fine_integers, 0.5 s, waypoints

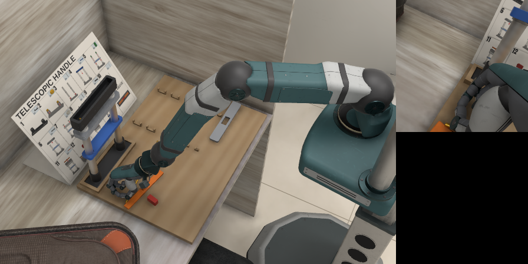R 593 411 30, -5 37 -93, 99 15 1, 0, tips 18 39 105, 19 51 107, 7 44 66. Base. Camera -82 989 1456, 34 -51 -79, -83 -56 1
59346,41067,3049,-18456,-21454,-3661,0,1805,3931,10522,1938,5105,10715,680,4419,6644,0,0,0

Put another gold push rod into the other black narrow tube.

59842,37880,5264,-18714,-21739,-3358,839,1699,2943,10716,1740,6425,10749,645,4366,7092,-7,2,3
